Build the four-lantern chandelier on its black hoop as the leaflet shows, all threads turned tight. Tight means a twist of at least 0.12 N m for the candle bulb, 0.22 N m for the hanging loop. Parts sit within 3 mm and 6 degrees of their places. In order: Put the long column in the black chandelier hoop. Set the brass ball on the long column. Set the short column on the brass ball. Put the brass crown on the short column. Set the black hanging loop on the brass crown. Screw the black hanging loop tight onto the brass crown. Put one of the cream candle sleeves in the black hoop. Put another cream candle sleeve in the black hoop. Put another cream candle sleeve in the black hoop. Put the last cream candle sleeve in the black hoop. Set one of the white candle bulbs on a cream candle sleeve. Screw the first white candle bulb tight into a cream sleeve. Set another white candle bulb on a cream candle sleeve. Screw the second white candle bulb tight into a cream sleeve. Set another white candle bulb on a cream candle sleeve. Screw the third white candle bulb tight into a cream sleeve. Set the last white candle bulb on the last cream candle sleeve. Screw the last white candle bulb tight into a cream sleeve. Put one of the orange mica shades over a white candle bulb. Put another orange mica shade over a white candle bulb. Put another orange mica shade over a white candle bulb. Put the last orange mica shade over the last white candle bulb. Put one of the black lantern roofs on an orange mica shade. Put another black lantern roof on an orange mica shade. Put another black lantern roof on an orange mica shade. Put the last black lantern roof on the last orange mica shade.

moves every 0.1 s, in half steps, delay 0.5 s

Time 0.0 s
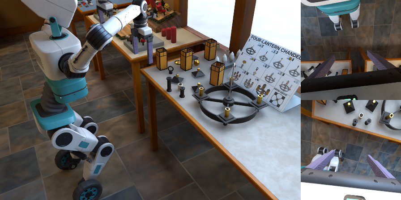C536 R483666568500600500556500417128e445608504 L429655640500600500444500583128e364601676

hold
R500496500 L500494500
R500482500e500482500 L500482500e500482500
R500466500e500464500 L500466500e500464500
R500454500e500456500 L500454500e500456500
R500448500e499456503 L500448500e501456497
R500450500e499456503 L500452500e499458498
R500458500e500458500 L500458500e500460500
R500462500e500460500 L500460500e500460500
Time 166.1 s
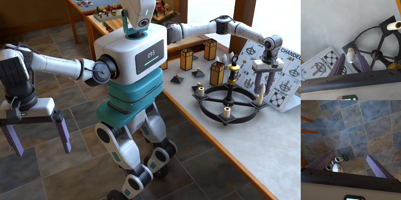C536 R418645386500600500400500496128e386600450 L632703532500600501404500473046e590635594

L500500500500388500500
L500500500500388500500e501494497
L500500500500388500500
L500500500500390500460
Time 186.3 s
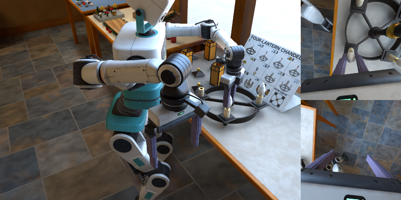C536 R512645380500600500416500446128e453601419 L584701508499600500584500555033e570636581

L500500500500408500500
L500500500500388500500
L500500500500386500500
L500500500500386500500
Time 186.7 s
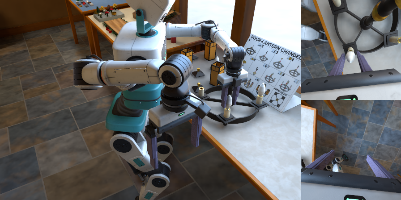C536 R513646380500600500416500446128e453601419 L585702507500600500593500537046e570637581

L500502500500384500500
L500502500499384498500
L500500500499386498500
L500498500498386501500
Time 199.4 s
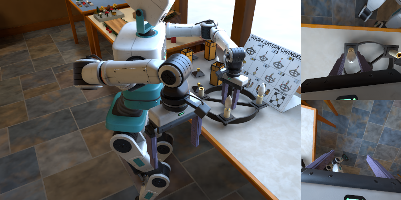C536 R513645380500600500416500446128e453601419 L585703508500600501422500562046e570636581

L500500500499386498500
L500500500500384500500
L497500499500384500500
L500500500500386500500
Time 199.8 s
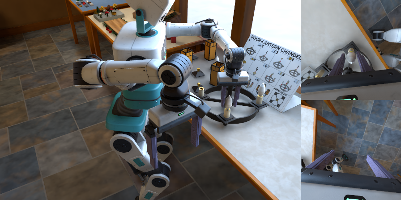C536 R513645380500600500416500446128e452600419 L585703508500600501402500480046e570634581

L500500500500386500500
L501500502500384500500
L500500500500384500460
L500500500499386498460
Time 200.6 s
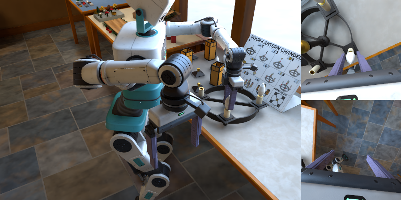C536 R513645380500600500416500446128e452600419 L585703508500600500536500407046e569632581

L501500497500500500490
L501500497499502498490
hold
hold
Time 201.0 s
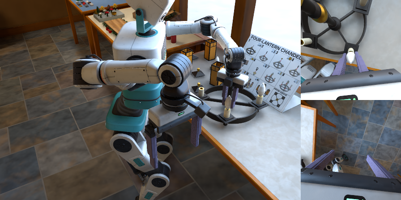C536 R513645380500600500416500446128e452600419 L585703508500600500577500437033e569631581

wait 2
L501500497500548500500
L501500497500596500500
L501500497500614500500
L501500497500614500500
L501500497500614500500
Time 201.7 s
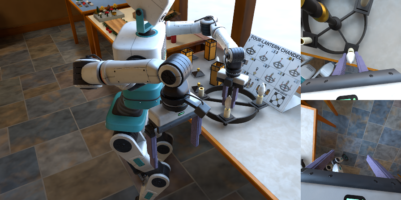C536 R513645380500600500416500446128e452600419 L585703508500600501577500437033e569631581

L501500497500614500500
L501500497500614500500
L502500499500614500500
L502500499500614500500
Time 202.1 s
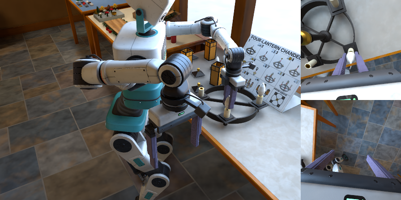C536 R513645380500600500416500446128e452600419 L585703508500600500511500401033e569632581

L502500499500612500500
L502500499500612500500
L502500499500614500500
L502500499502614499500
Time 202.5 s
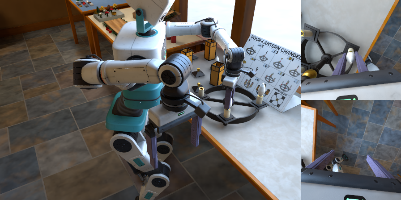C536 R513645380500600500416500446128e452600419 L585703508500600500432500427033e570634581

L502500499502612499500
L503500501500612500500
L503500501500614500500
L503500501500614500500
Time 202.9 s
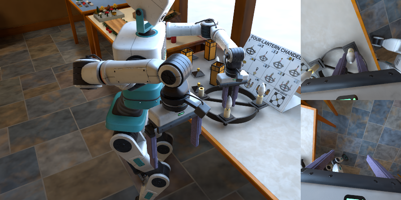C536 R513645380500600500416500446128e452600419 L585703508500600500400500503033e570635581

L504500498500614500500
L504500498502612499500
L504500498500612500500
L504500498500614500500
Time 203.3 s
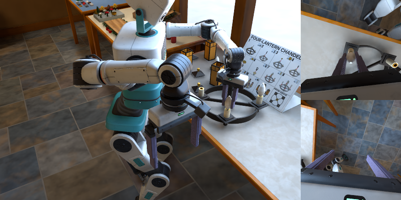C536 R512645380500600500416500446128e452600419 L584703508500600500437500577033e570636581

L504500498502606499500
L504500498499566498500
L502500499499526498500
L500500500
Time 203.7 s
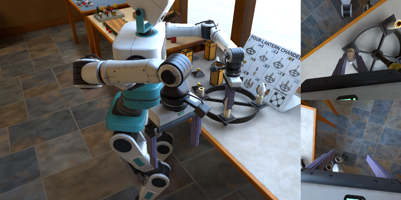C536 R513645380500600500416500446128e452600419 L584703508500600500517500599033e570637581

hold
L500500500501504502522
hold
hold
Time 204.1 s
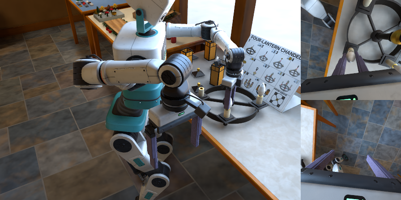C536 R513646380500600500416500446128e452600419 L585703507500600500561500579033e570637581

hold
hold
hold
L500496500
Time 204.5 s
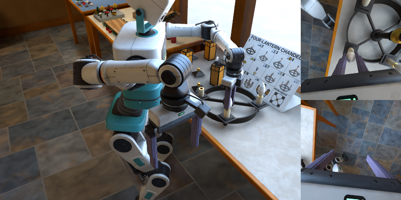C536 R513646380500600500416500446128e452600419 L585703508500600500561500579033e570637581

L500478500
L500456500499498498500
L497436503500486500500
L494426511500472500500
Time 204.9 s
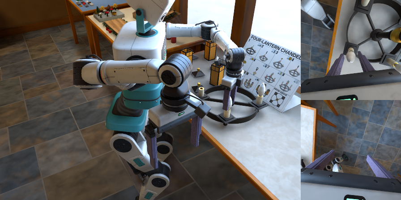C536 R513645380500600500416500446128e452600419 L585703507500600500563500578055e570637581

L486422528502456499500
L477422546500442500500
L467432572500426500500
L461448599501414502500
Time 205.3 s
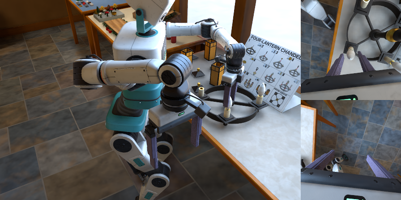C536 R513645380500600500416500446128e452600419 L585695508500600500559500581055e570633581

L461470617501408502500e493472615
L463488627501404502493
L470500632499404503500
L482508634499404503500
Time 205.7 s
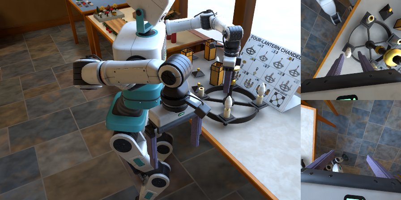C536 R513646380500600500416500446128e452600419 L580678518501600500520500598055e570624591

L495516634502402504500
L506518634502402504500e441508617
L522520631501402502500
L536520628501400502500
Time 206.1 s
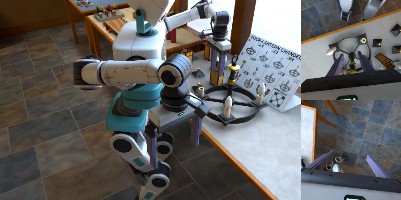C536 R513646380500600500416500446128e453601419 L572674544502600499451501587055e566620619

L548522625501400502500
L555522622503402501500
L558524619503404501500
L564528616502406499500
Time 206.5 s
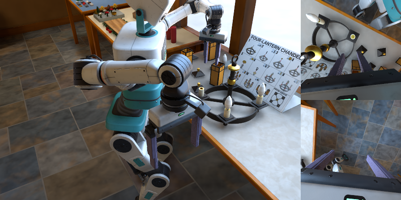C536 R513646380500600500416500446128e453601419 L574678573501600499405501531048e554623645

L567532614502406499500e470514525
L568536612502404499500e479510516
L566540611502404499500
L564544612502406499500
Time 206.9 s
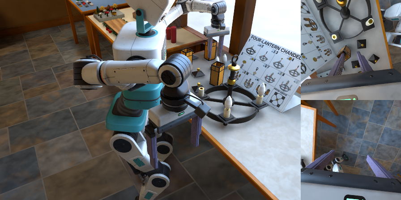C536 R513646380500600500416500446128e452601419 L585682600500600499409500458048e542629660

L561550611502406499500
L557554606504408498500
L544552592504422498500
L533544573503438497500
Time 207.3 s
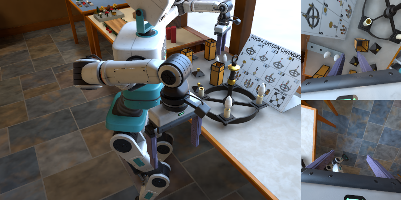C536 R513646380500600500416500446128e452601419 L599690624499600499460499408048e536632664

L521530546503460497500
L511516524502480499500
L507506510502492499500
hold
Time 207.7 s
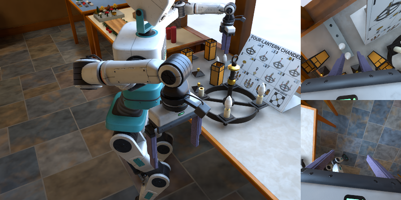C536 R513645380500600500416500446128e452601419 L610701647499600499525500403048e538636663

hold
hold
L500524500
L498548501
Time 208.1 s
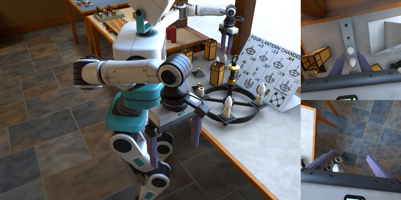C536 R513646380500600500416500446128e453601419 L613705654500600500545500411048e539637662

L498560501e500512500
L500558500e504512498
L502550499499500498500e501508497
L500542500499500498460e503510501
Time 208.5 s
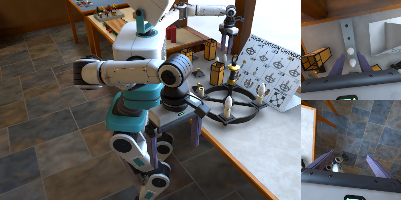C536 R513646380500600500416500446128e453601419 L614707653500600500545500410048e539638663

L500524500499500498460
L500510500500500500460
L500500500500500500460
L499500498500500500490
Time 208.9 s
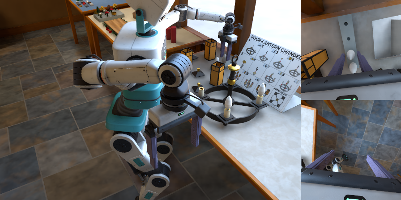C536 R513646380500600500416500446128e452601419 L613719654500600500545500411048e540640662

L500500500500500500490
L500500500500500500490
hold
hold
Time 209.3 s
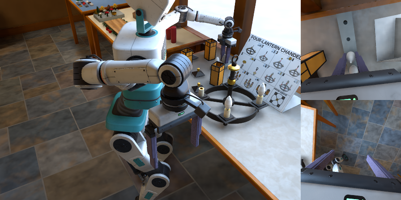C536 R513646380500600500416500446128e452600419 L613723654500600500545500411033e540641662

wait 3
L500484500
L500468500
L500456500500498500500
L500448496500494500500
L500434480500484500500
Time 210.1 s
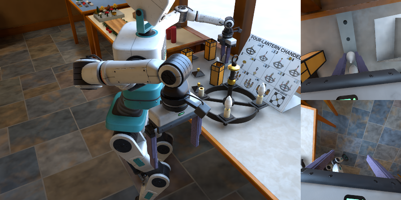C536 R513645380500600500416500446128e452601419 L613723654500600500545500411033e540641662

L498422461500472500500
L498424433501462502500
L499434406499454503500
L502452389498450501500
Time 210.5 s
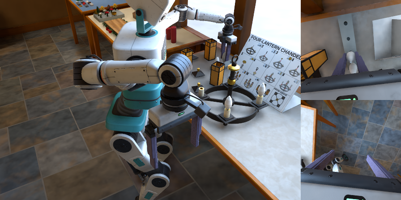C536 R513645380500600500416500446128e452601419 L613715653501600500546500411033e539639663

L506468379500446500500e539478465
L515482373500444500500e550476451
L523492371498444501500
L528500373498444501500
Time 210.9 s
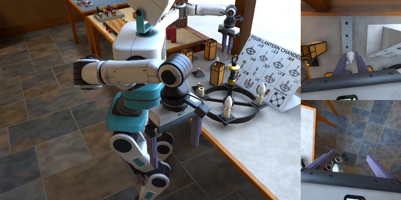C536 R512645380500600500416500446128e452600419 L613699642501600500565500424033e541634661

L531506376497444499500
L529510386499448498500
L524510399500454500500
L516506425499466498500
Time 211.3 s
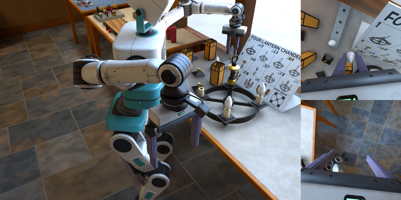C536 R512646380500600500416500446128e452601419 L615693616500600501590500456033e552630650

L510504454499480498500
L504502480497490499500
hold
hold
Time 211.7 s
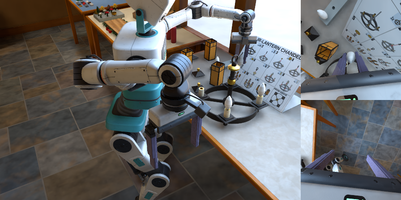C536 R513645380500600500416500446128e452600419 L621694589500600501600500495033e563629633

hold
L479498498
L459500497
L438500495
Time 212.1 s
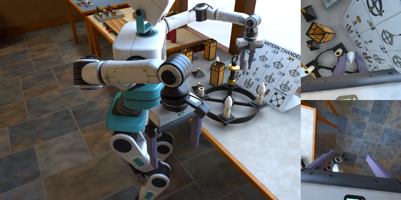C536 R513645380500600500416500446128e453600419 L623695581500600500600500509033e565629629

L429502495e478490539
L444508497
L468512497
L486514498
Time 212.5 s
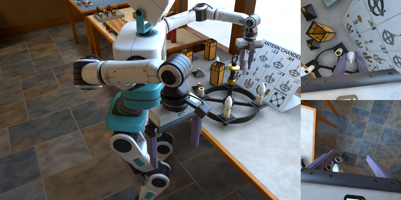C536 R513646380500600500416500446128e453601419 L620695580501600500600499509033e564629632

L496512500
L500510500
L500510500
L500508500
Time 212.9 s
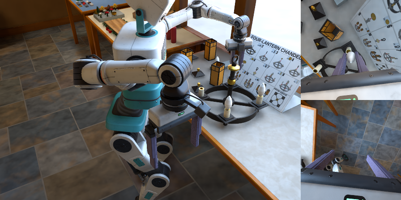C536 R512645380500600500416500446128e452600419 L608696579501600500600499509033e560628638

hold
hold
hold
L500506500
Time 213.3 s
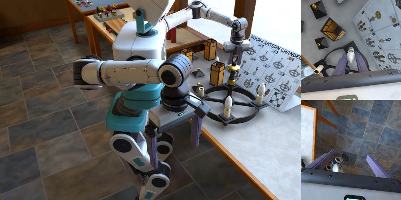C536 R513645380500600500416500446128e452600419 L607699579500600500600500509033e560629639

L500510500500508500500
L500508500500548500500
L500504500500590500500
L497502499502608499500
L498502501500612500500
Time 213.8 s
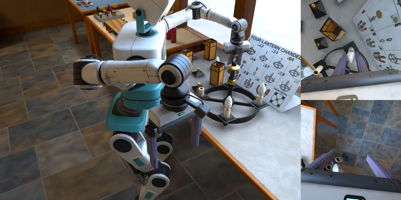C536 R513645380500600500416500446128e452600419 L607700579500600500600500509033e560630639

L497502499500614500500
L497502499500614500500e500500500
L497502499500612500500
L498502501501612502500
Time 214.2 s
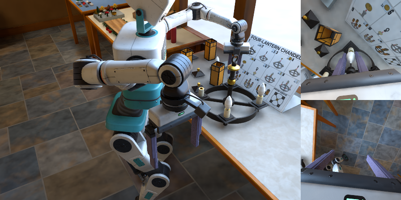C536 R513645380500600500416500446128e452600419 L607701579500600500593500464033e560631639

L498502501501614502500
L498502501500614500500
L498502501502612499500
L498502501502612499500
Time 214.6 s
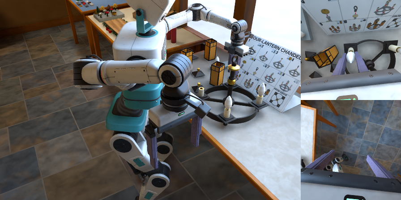C536 R513646380500600500416500446128e453601419 L607701579500600500534500406033e560632639

L498502501502614499500e500500500
L498502501502614499500
L498502501502612499500
L498502501502612499500
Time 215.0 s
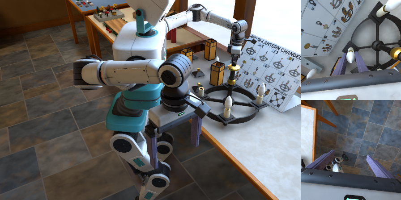C536 R513646380500600500416500446128e452601419 L607701579500600500452500412033e561634639

L499502503502612499500
L499502503502614499500e500500500
L499502503502614499500
L500502500500612500500
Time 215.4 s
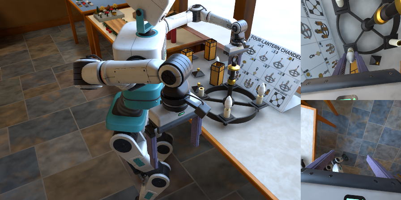C536 R513646380500600500416500446128e452600419 L607701579500600499402500479033e561634639

L500502500500612500500
L500502500500612500500
L500502500500612500500e497498503
L500502500500614500500
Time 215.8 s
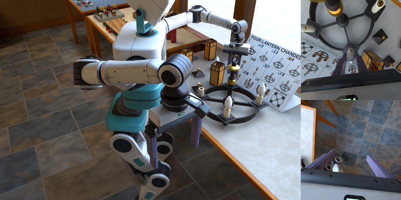C536 R513645380500600500416500446128e452600419 L607701579500600500420500560033e561635639

L500502500500614500500
L500502500500604500513
L500502500500566500500
hold
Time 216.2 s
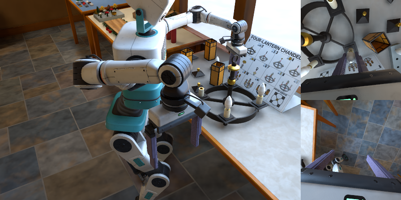C536 R513646380500600500416500446128e452600419 L607701579500600500492500600033e561636639

hold
L500500500500492500500
L500500500500450500500
L500500500500406500500
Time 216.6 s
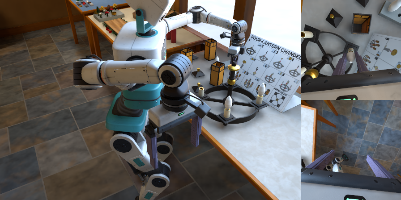C536 R513645380500600500416500446128e452600419 L607701579500600500565500576033e561636639

L500500500500388500500e501492497
L500500500500384500500
L500498500499384498500
L500500500499384498500
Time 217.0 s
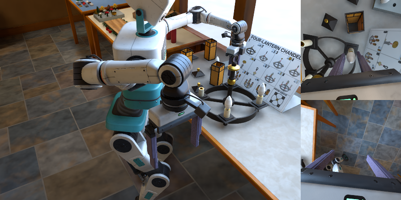C536 R513645380500600500416500446128e452600419 L607702579500600500563500578046e561637639

L500500500500382500500
L500500500498382501500e501490497
L500500500498384501500
L500500500500384500500
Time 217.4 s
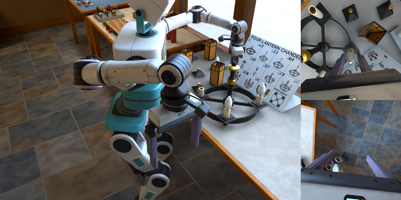C536 R513646380500600500416500446128e453601419 L607702579500600500484500599046e561635639

L500500500500384500500
L500500500500384500500
L500500500499384498500
L500500500499384498500
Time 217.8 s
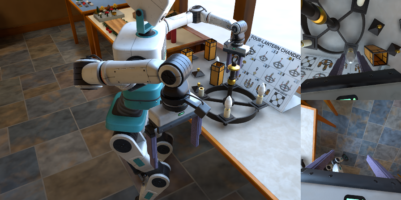C536 R513645380500600500416500446128e453601419 L607702579500600500413500550046e561634639

L500500500500382500500e501492497
L500500500500382500500
L500500500500384500500
L500500500500384500500
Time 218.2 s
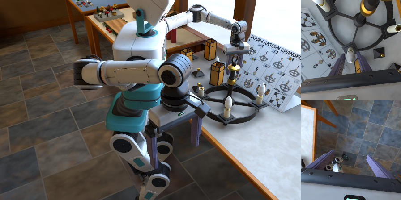C536 R513645380500600500416500446128e453601419 L607702579500600500406500465046e561634639

L500500500500384500500
L500500500499384498460e498490501
L500500500499384498460
L500500500500392500460
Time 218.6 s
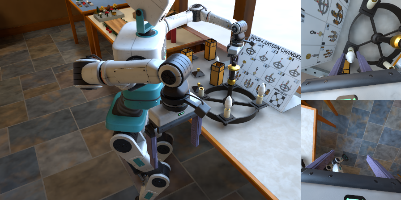C536 R513646380500600500416500446128e452601419 L607702579500600500468500405046e561633639

L500500500500432500500
L500500500500476500460
hold
hold
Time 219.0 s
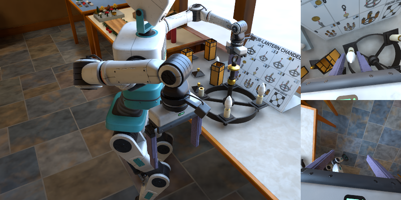C536 R513646380500600500416500446128e453601419 L607702579501600500552500415046e560632639

hold
hold
hold
hold
